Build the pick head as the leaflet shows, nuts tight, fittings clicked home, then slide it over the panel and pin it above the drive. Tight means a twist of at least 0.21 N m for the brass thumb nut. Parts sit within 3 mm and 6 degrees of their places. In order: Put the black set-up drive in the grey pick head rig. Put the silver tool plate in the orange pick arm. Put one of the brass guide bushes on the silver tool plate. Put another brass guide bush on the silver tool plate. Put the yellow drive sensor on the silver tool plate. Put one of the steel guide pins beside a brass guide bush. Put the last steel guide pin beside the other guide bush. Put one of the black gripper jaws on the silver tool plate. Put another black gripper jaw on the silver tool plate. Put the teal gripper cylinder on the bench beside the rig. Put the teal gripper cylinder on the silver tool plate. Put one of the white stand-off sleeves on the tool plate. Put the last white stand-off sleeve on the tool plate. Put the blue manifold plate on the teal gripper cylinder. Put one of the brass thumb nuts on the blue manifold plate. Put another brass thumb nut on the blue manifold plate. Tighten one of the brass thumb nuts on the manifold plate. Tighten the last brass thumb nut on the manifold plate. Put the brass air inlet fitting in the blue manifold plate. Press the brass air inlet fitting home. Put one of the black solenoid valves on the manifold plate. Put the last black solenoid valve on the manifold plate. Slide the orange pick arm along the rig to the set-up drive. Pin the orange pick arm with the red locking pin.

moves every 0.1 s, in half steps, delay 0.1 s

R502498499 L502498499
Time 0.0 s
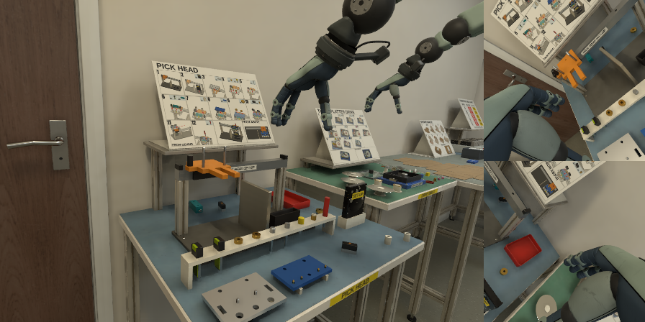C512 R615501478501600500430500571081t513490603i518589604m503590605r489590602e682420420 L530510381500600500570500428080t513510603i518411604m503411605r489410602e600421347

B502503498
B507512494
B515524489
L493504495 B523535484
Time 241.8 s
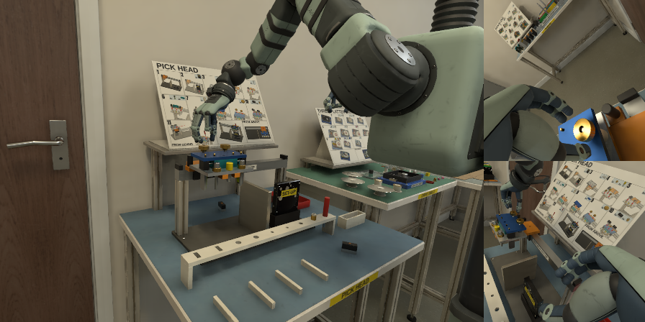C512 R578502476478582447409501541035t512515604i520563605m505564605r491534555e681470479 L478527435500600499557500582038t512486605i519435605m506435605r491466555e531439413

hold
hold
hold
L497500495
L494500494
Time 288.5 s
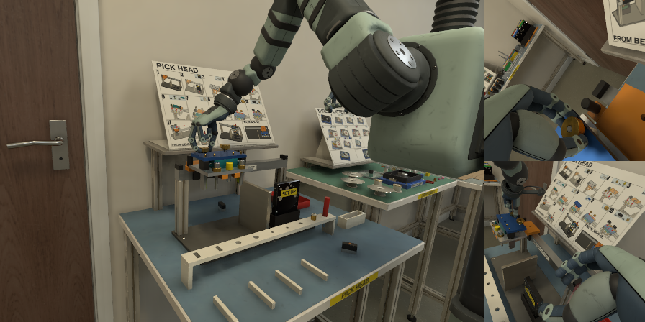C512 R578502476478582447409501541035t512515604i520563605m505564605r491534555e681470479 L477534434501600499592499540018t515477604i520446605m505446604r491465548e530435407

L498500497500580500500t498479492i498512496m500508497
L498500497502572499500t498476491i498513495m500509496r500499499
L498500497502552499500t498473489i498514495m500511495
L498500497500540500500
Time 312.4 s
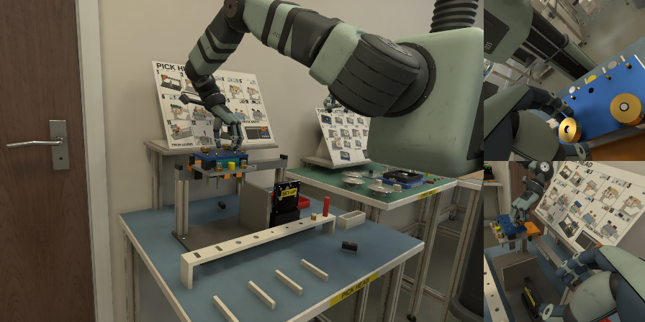C512 R578502476478582447409501541035t512515604i520563605m505564605r491534555e681470479 L492533445500600498410501543034t512485604i520438605m505436606r491465552e501455405

L502498496501392502500
L501498497501394502500
L501500497502394499500
L501500497502392499500r500500501
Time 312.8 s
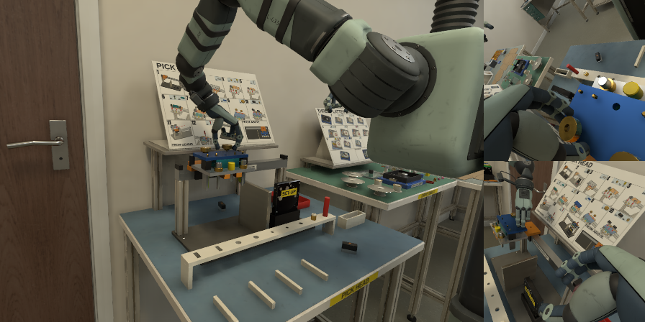C512 R578502476478582447409501541035t512515604i520563605m505564605r491534555e681470479 L492533445500600498405500467034t512484604i520437605m505436606r491466555e495447389

L501498497501392502500e504464431
L500498500499394503500
L500498500499394503500
L500500500501392502500
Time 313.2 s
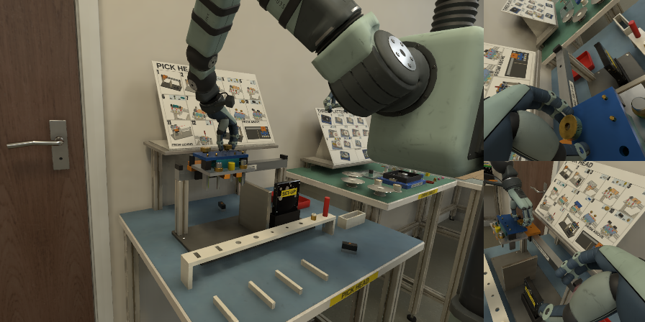C512 R578502476478582447409501541035t512515604i520563605m505564605r491534555e681470479 L492534445501600498456499410034t512484604i520437605m505436606r491466556e496440375

L502498499501392502500
L502498499501392502500
L501496502499392503500
L501498502499394503500e562478570
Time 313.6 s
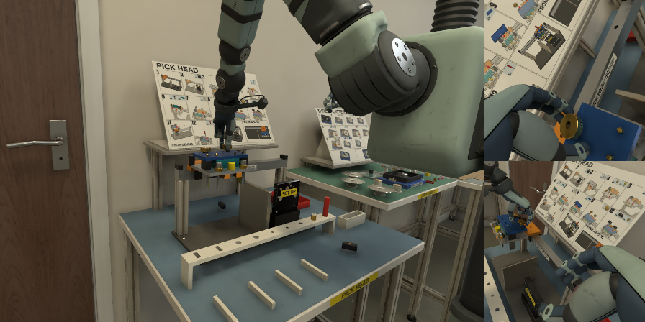C512 R578502476478582447409501541035t512515604i520563605m505564605r491534555e680470480 L492534445501600498540498408034t512484604i520437605m505436606r491466556e509430378

L501498502501394502500e548496574
L500498500503392501500
L500498500501390502500
L502498499500390500500
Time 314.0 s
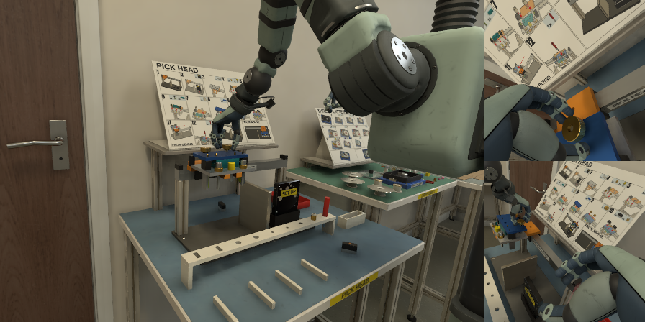C512 R578502476478582447409501541035t512515604i520563605m505564605r491534555e680470480 L492533445501600499592499461034t512484604i520437605m505436606r491466556e522429395

L503498498500390500500
L502500496500390500500
L501502497500390500500
L501500497500392500500
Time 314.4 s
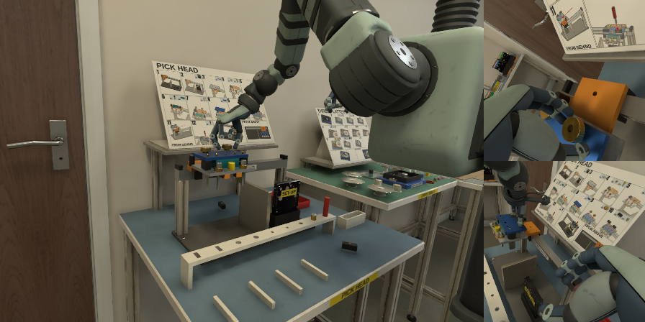C512 R578502476478582447409501541035t512515604i520563605m505564605r491534555e681470479 L492533445501600499596500529034t512484604i520437605m505436606r491466556e529434406

L501500497500406500500
L502500496500426500500
L502500496499448498500
L500500496499466498500
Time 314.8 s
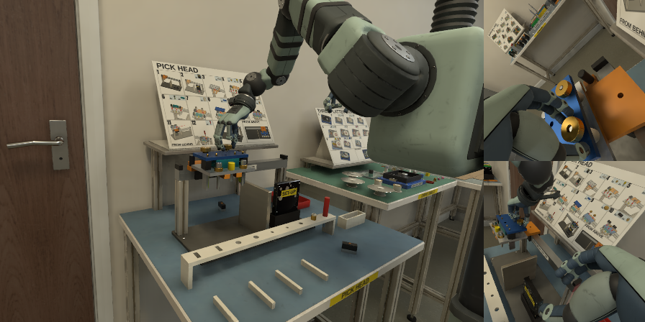C512 R578502476478582447409501541035t512515604i520563605m505564605r491534555e681470479 L492533445501600499558500582034t512484604i520437605m505436606r491466556e529446418

L500500496500482500500
hold
hold
L501498497500500500500t500499500i500501500m501503499
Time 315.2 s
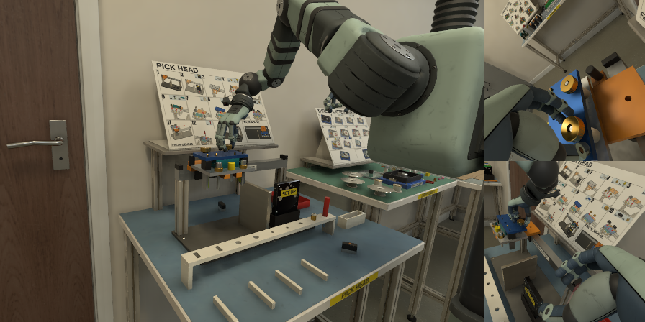C512 R578502476478582447409501541035t512515604i520563605m505564605r491534555e681470479 L492533445501600499551500586034t512484604i520437605m505436606r491466556e529447419

Lt500496500i500504500m501506499
L498498497
Lt500496500i500504500m500504500
Lt500496500i500504500m500504500
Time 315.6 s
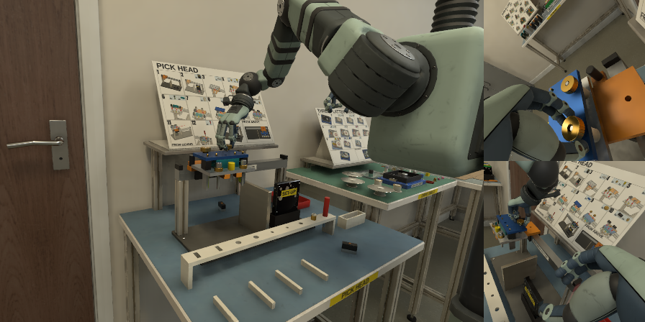C512 R578502476478582447409501541035t512515604i520563605m505564605r491534555e681470479 L492533445501600499551501586027t513481604i520441605m506442605r491466556e529447419

Li500504500m500504500
Lt500497500i500504500m500501500
Li500501500m500501500
Lt501491498i499503499m500504499r500500498
Lt501485496i499507498m499507497
Lt501484496i499508498m499508497r500500497
Lt501484496i499509498m499509497
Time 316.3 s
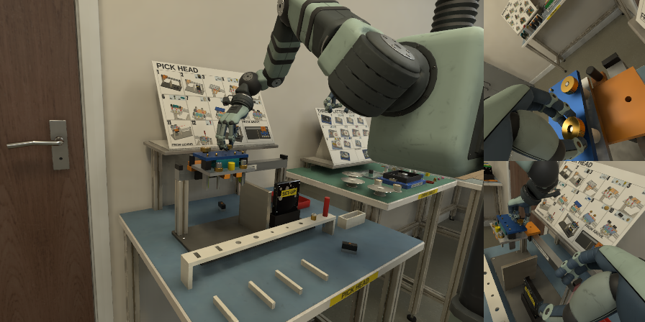C512 R578502476478582447409501541035t512515604i520563605m505564605r491534555e681470479 L492533445501600499551501586020t513477604i520444605m505444605r491466554e529447419

L500500496500504500500r500500498
L500500496500522500500r500500498
L500500496502546499500t501484495r500500498
L498500497502576499500
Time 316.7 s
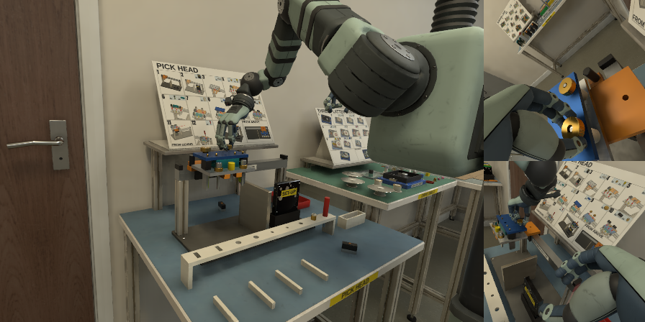C512 R578502476478582447409501541035t512515604i520563605m505564605r491534555e681470479 L492533445501600499559501580019t513477604i520444605m504445605r491466551e529446418

L498498497500600500500r500499498
L498498497500612500500
L498500497502614499500
L498500497502612499500r500499498
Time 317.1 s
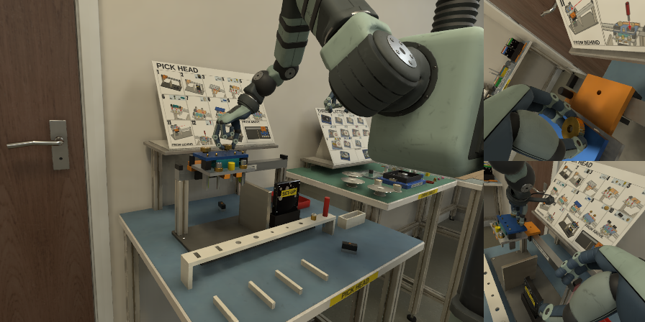C512 R578502476478582447409501541035t512515604i520563605m505564605r491534555e681470479 L492533445501600498599499512019t513477604i520445605m504445605r491465549e529433405

L498500497502612499500
L496500498502610499500
L498500497502608499500
L498502497502606499500e416508408
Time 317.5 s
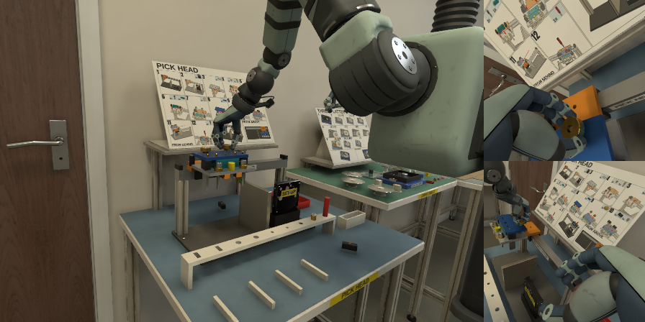C512 R578502476478582447409501541035t512515604i520563605m505564605r491534555e680470480 L492533445501600499584498445019t513477604i520445605m504445605r491464548e521429393

L498502497500604500500
L498502497500606500500
L498502497501612497500t499485495i498509497m501508497r500500499
L497502495501614497500
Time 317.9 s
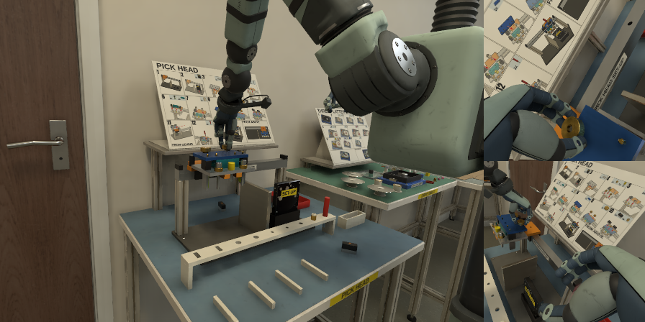C512 R578502476478582447409501541035t512515604i520563605m505564605r491534555e681470479 L492533445501600499524499403019t513477604i520444605m504445605r491464548e505432375

L497502495502614499500
L499502494500614500500
L499502494500614500500
L497502495500614500500
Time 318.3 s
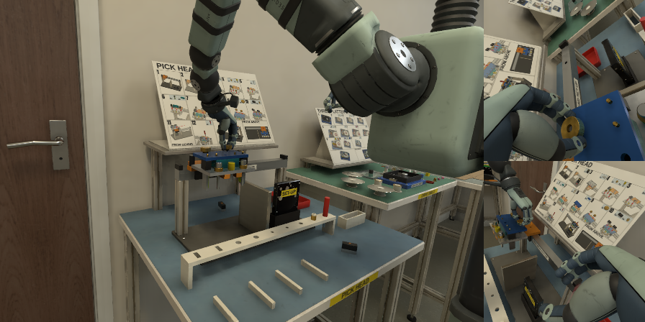C512 R578502476478582447409501541035t512515604i520563605m505564605r491534555e681470479 L492533445501600500445500416019t513477604i520444605m505444605r491464547e495440372

L497500495500614500500
L497500495498614501500
L497500495498614501500
L500500496497612499500
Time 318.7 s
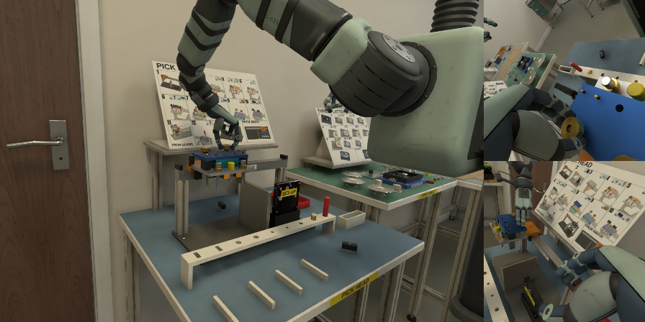C512 R578502476478582447409501541035t512515604i520563605m505564605r491534555e681470479 L492533445501600500400501493020t512477604i520444605m505444605r491464547e495449391

L500500496497612499500
L498500497498612501500t499487496i499507498m500508497
L500500496500614500500t499490498i500505499m500507498
L501500497500614500500t500489497i500506498m500508497
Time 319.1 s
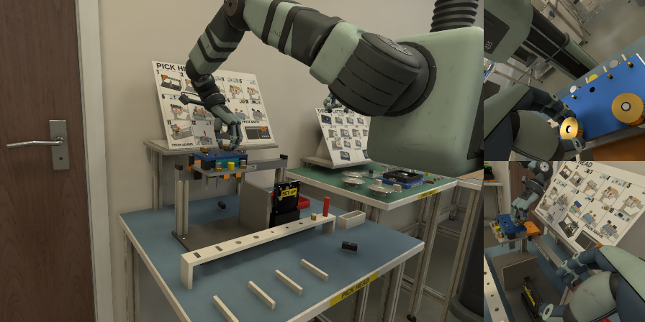C512 R578502476478582447409501541035t512515604i520563605m505564605r491534555e681470479 L492533445501600499420501560020t511477604i519445605m505444605r491464547e501454404

L499500498501612502500t501490498i500505499m500507498
L499500498501594502500
L501500497500570500500t501488497
L501500497500540500500t501489497
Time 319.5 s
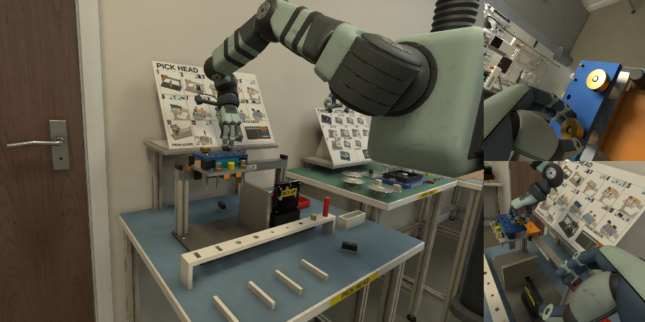C512 R578502476478582447409501541035t512515604i520563605m505564605r491534555e681470479 L492533445501600499480501598020t512477604i520445605m505444605r491464547e517456419

L498500497500516500500
Lm500507497
hold
Lt500490498
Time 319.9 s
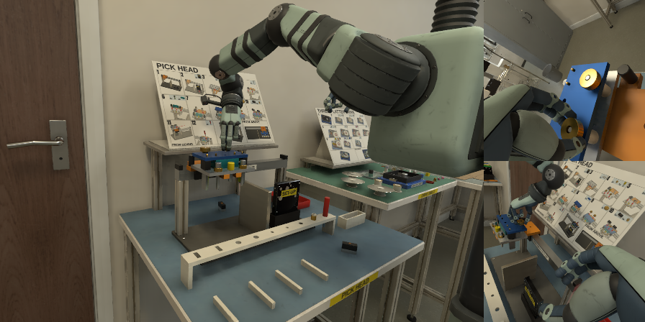C512 R578502476478582447409501541035t512515604i520563605m505564605r491534555e681470479 L492533445501600499492501600020t512477604i520445605m505444605r491464547e524457423

L501500497500498500500t500496499i499502499m500503499
L501500497500496500500t500501500i500499500m500500501
L498500497500494500500m500499500
L500500496500490500500t500501500i500499500m500499500
L501500497500478500500t500501500i500499500
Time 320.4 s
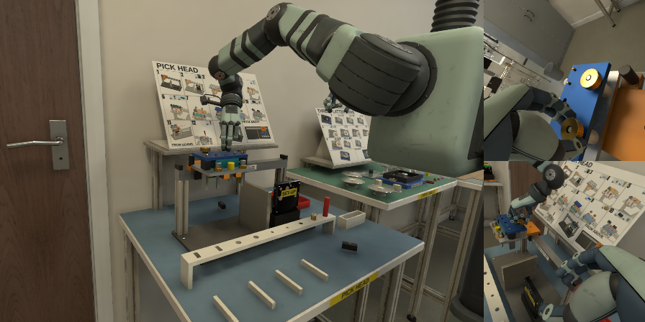C512 R578502476478582447409501541035t512515604i520563605m505564605r491534555e681470479 L492534445501600499489501599023t512479604i520444605m506442606r491464547e522457422

L500500496500460500500t500502500i500497500m500498500
L500500496501434502500t500506500i500493500m500494500r500501502
L500500496501408502500i499493500m500494499r500501504
L500498496502394499500t501504500i500496500m500496499r500502506
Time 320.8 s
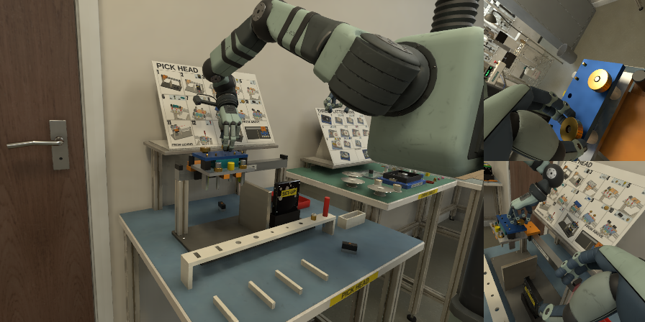C512 R578502476478582447409501541035t512515604i520563605m505564605r491534555e681470479 L492534445500600499454501589030t512482604i520439605m506438606r491465548e509456413

L500498493502390499500i500499500m500499500r500501505
L501500495500390500500m500501500r500501505
L502500496500392500500
L501498497500392500500
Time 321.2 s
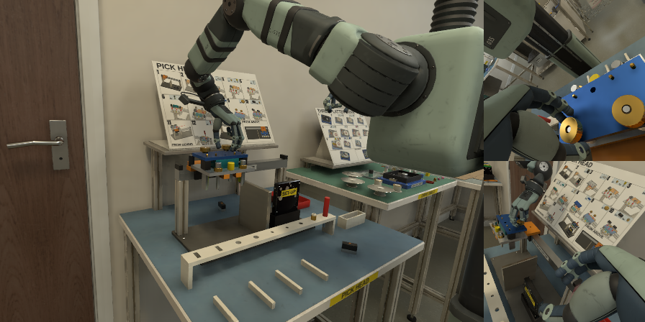C512 R578502476478582447409501541035t512515604i520563605m505564605r491534555e681470479 L492534445501600499408501539035t513484604i520436605m506436605r491466553e499453402

L501498497500390500500
L501500497500390500500e483466415
L501500497501392502500
L501498497501392502500
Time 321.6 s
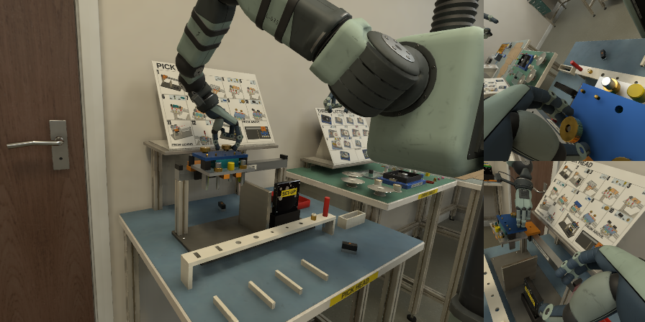C512 R578502476478582447409501541035t512515604i520563605m505564605r491534555e681470479 L492534445501600499412501453035t513485604i520436605m506437605r491467555e494444381

L501498497501392502500
L500498500500390500500
L500500500498390501500
L500500500499390503500
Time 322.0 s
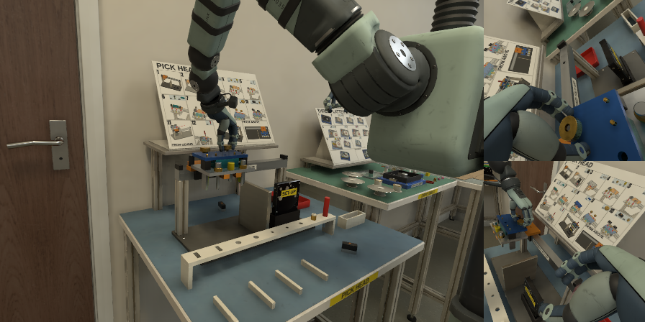C512 R578502476478582447409501541035t512515604i520563605m505564605r491534555e681470479 L492534445501600499462500407035t513485604i520436605m506437605r491467555e496439372

L501498502499390503500
L501496502501394502500e558466552
L501496502501398502500
L502496499501398502500e580478590
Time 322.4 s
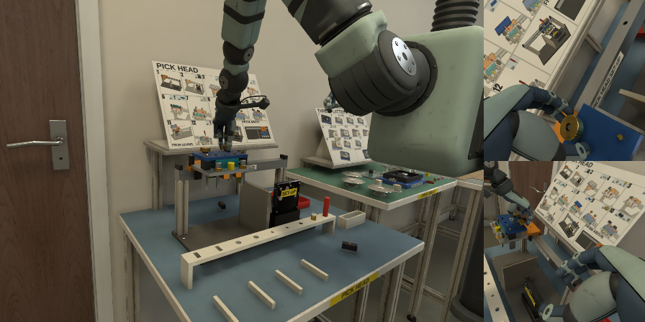C512 R578502476478582447409501541035t512515604i520563605m505564605r491534555e680470480 L492534445501600498538498408035t513485604i520436605m506437605r491467555e505431376

L502498499501396502500
L502498499500392500500
L500498500500390500500
L500498500500388500500
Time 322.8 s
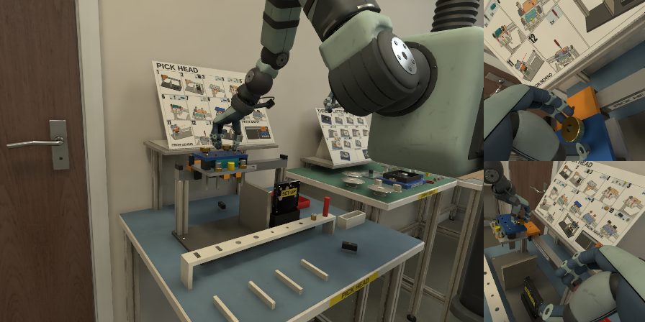C512 R578502476478582447409501541035t512515604i520563605m505564605r491534555e680470479 L492533445501600499594498467035t513485604i520436605m506437605r491467555e526430399

L501500497500388500500
L501500495500390500500
L500500496498390501500
L501500497498402501500
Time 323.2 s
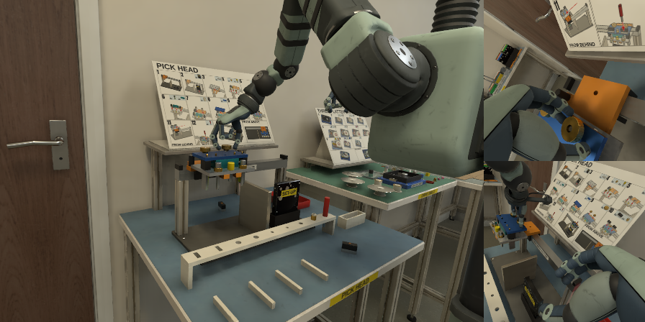C512 R578502476478582447409501541035t512515604i520563605m505564605r491534555e680470480 L492533445501600499594499535035t513485604i520436605m506437605r491467555e531436409

L503502498500424500500
L502500496500446500500
L499500494500464500500
L500500496500478500500
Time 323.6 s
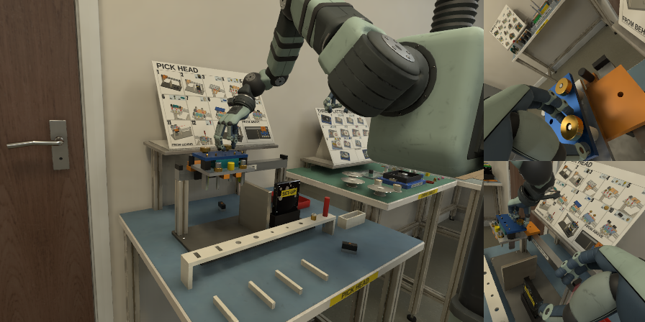C512 R578502476478582447409501541035t512515604i520563605m505564605r491534555e681470479 L492534445501600499559500581035t513485604i520436605m506437605r491467555e530445418

L500500496
hold
hold
L498498497t500497500i500504500m500503500
L497498495t500495500i500505500m500505500
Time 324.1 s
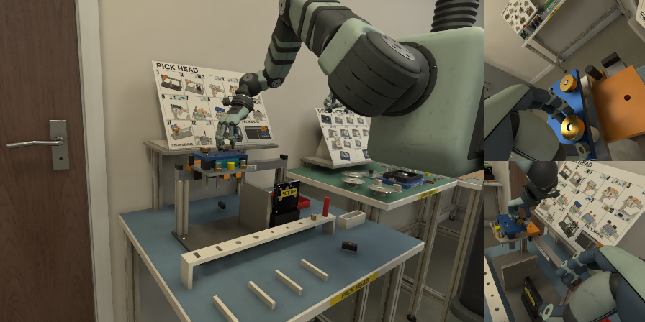C512 R578502476478582447409501541035t512515604i520563605m505564605r491534555e681470479 L492534445500600499551501586035t513485604i520437605m506437605r491467555e530447419

Li500505500
L500500496500504500500t500496500i500505500m500505500
L500500496500520500500t500497500i500505500m500505500
L498498497500542500500t500497500
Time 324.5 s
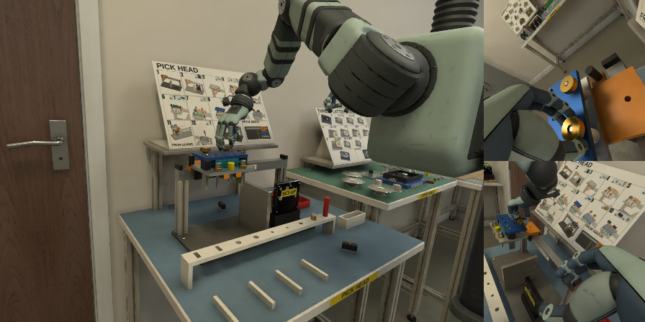C512 R578502476478582447409501541035t512515604i520563605m505564605r491534555e681470479 L492534445500600499553501585024t513480604i520443605m506443605r491467555e530446418

L498498497502572499500t500501500i499501500m499500500
L498498497502598499500t500494499i499503499m500502499
L500498496500612500500t500487497i499506498m500505498r500500498
L500498496500614500500t500482495i499508498m500508497
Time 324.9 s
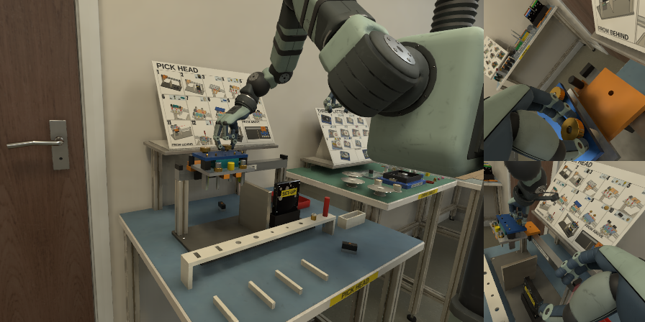C512 R578502476478582447409501541035t512515604i520563605m505564605r491534555e681470479 L492534445501600499585500552023t514480605i520445605m505444605r491467555e531439412

L498500497502612499500r500500497
L497500495502612499500t500483495i499509497m499508497
L497500495502612499500r500500498e430478416
L497500495500610500500r500500498
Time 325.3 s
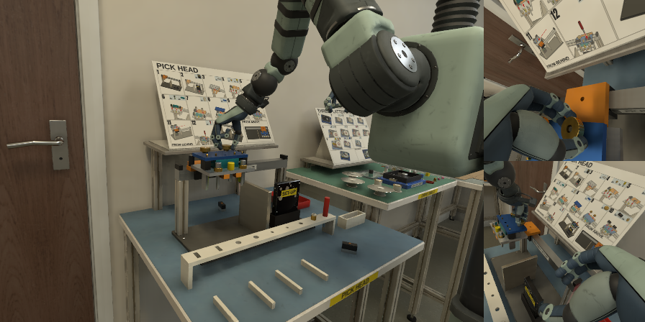C512 R578502476478582447409501541035t512515604i520563605m505564605r491534555e680470480 L492534445501600499593499464020t514478604i520445605m505445605r491467552e523428394

L497500495500606500500r500500498e412506405
L497500495502604499500
L497500495502606499500r500499498
L497502495502610499500
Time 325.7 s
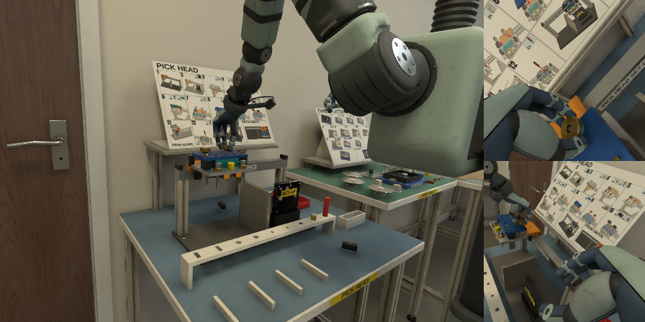C512 R578502476478582447409501541035t512515604i520563605m505564605r491534555e681470479 L492534445501600499551499414019t514478604i520445605m504446605r491466550e509430379

L497502495500614500500
L497502495499614498500r500499498
L497502495499614498500
L497500495499614498500
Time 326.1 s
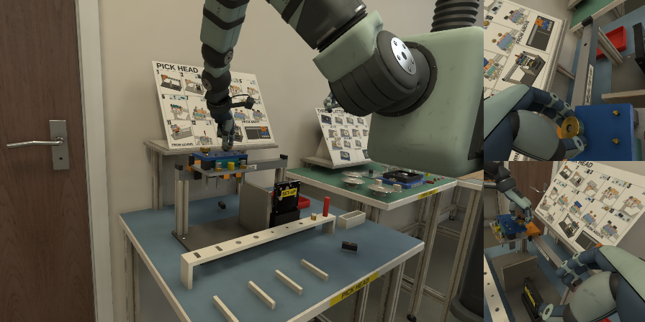C512 R578502476478582447409501541035t512515604i520563605m505564605r491534555e681470479 L492534445500600499475499403019t514477604i520445605m504446605r491465548e497438371

L497500495499614498500
L497500495499614498500
L496500493500614500500
L496500493500614500500
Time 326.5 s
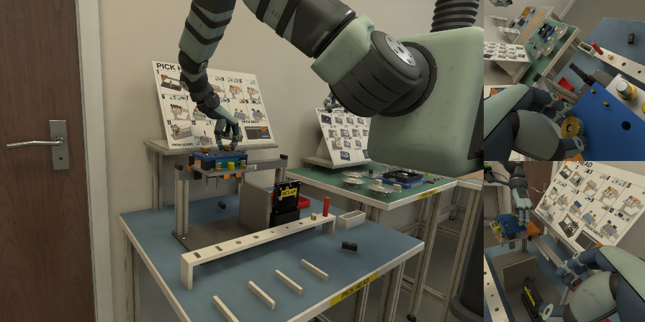C512 R578502476478582447409501541035t512515604i520563605m505564605r491534555e681470479 L492534445501600500413500452019t514477604i520444605m504445605r491465547e494445382

L499500494498614501500t499485495i498511497r500499500
L499500494497614499500
L497500495497614499500t500486496i499510497m501508497
L497500495498612501500t500490497i499507498m501506498
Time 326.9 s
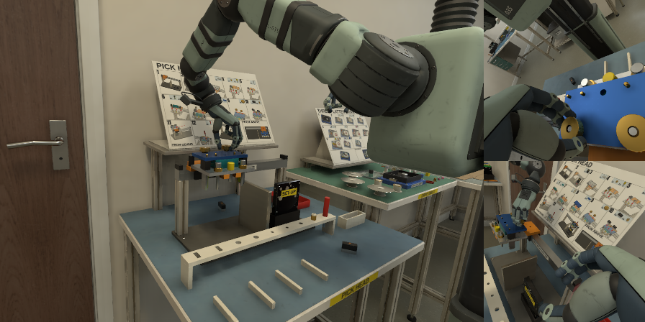C512 R578502476478582447409501541035t512515604i520563605m505564605r491534555e681470479 L492534445501600500409501540019t512477604i520445605m504445605r491464547e500454404

L498500497501612502500t501488497i499508498
L498500497500612500500m500507498
L498500497498598501500
L498500497498574501500t502486496i499508498e587510554
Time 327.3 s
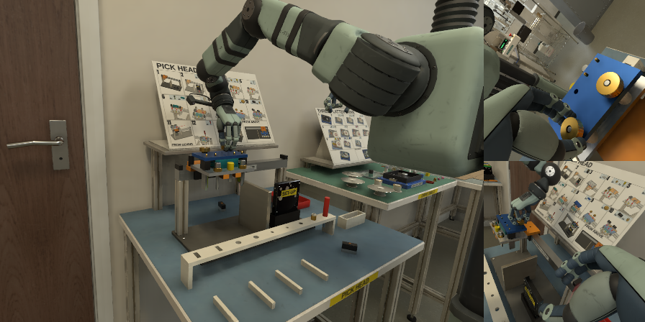C512 R578502476478582447409501541035t512515604i520563605m505564605r491534555e681470479 L492534445501600500457501590020t512478604i520445605m505445605r491464547e512456416

L498500497500544500500t502484496i499509498m500508497
hold
Lt501486496m500507497
Lt501484495m500508497
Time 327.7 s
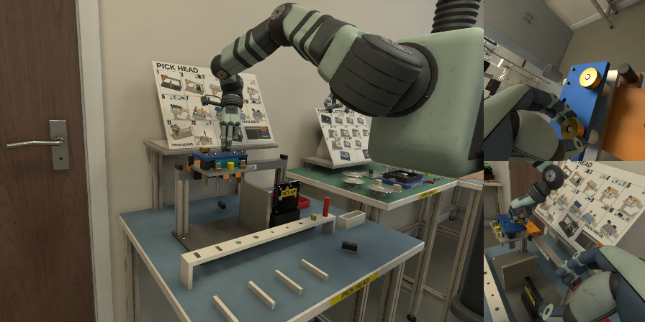C512 R578502476478582447409501541035t512515604i520563605m505564605r491534555e680470479 L492534445501600499493501600020t513478604i520445605m505445605r491464547e525457423

L500500496500500500500t502483495
hold
hold
L498500497
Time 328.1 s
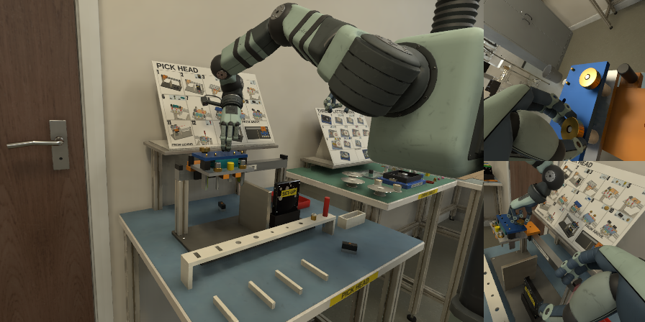C512 R578502476478582447409501541035t512515604i520563605m505564605r491534555e681470479 L492534445501600499493501600020t512478604i520446606m506445605r491464547e525457423

hold
Lt501491498i499505499m500504499
L498500497501496502500t501500500i500501500m500501500
L498500497501492502500t500501500i500499500m500499500
L498500497500490500500
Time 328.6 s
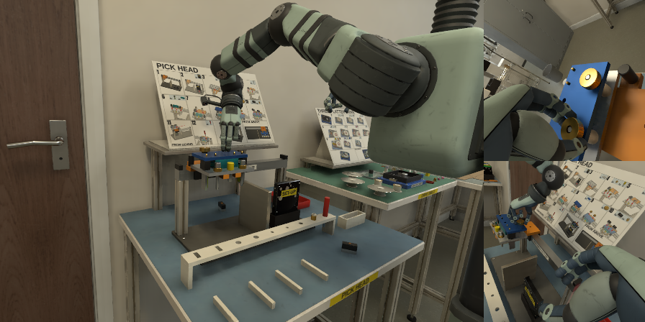C512 R578502476478582447409501541035t512515604i520563605m505564605r491534555e681470479 L492534445500600499491501600022t512479604i520445606m506444605r491464547e525457423

L498500497502482499500t500501500i500499500m500499500e460504484
L498500497502466499500i500499500
L498500497500442500500t500505500i500494500m500495500
L500500496500414500500i500493499m500493499r500501504
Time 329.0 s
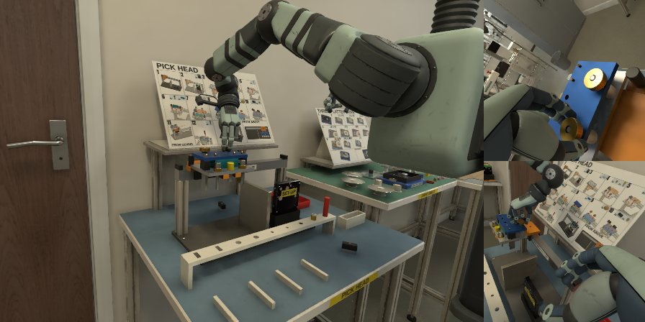C512 R578502476478582447409501541035t512515604i520563605m505564605r491534555e681470479 L492534445501600499473501596025t512481604i520443606m506442606r491464547e518456420

L501498495500398500500m500493499r500502505
L500498493500392500500t500501500m500497500r500502506
L500500496500390500500r500501504
L501500497501390502500m500501500r500500503
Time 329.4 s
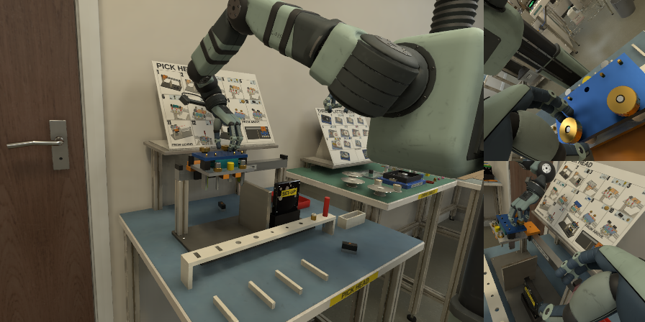C512 R578502476478582447409501541035t512515604i520563605m505564605r491534555e681470479 L492534445501600499411501545035t512485604i520437605m506436605r491466553e500454403

L501498497501390502500
L501498497500392500500
L502500496502392499500r500500501e481468416
L501500497501392502500
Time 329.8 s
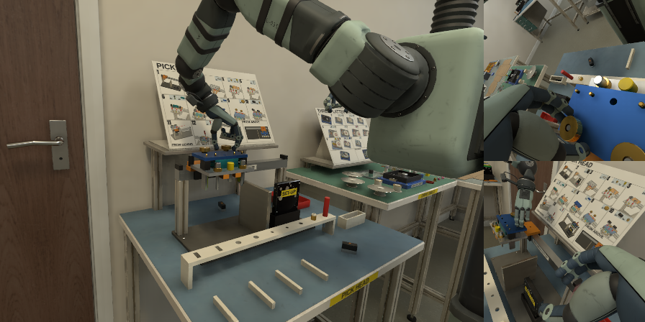C512 R578502476478582447409501541035t512515604i520563605m505564605r491534555e681470479 L492534445501600499405500467035t512484604i520437605m506436605r491466555e494447387

L501498497501392502500
L501498497501392502500
L502500499500390500500
L500500500500390500500e518470464
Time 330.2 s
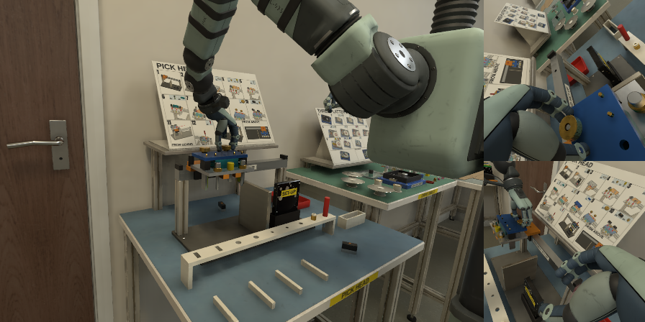C512 R578502476478582447409501541035t512515604i520563605m505564605r491534555e681470479 L492534445501600499456499410035t512484604i520437605m506436605r491466555e496440373

L500498500501390502500
L500496500499390503500
L500498500499392503500
L501498502501396502500e555474563
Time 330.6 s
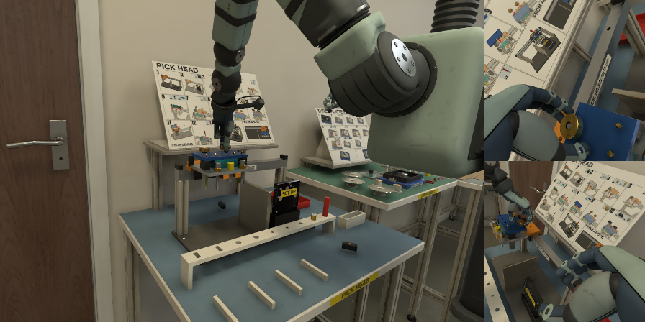C512 R578502476478582447409501541035t512515604i520563605m505564605r491534555e680470479 L491534444501600498533498406035t512484604i520437605m506436605r491466555e505432375

L503498501501398502500e561482578
L500496500501398502500
L500496500501398502500
L503498501500394500500
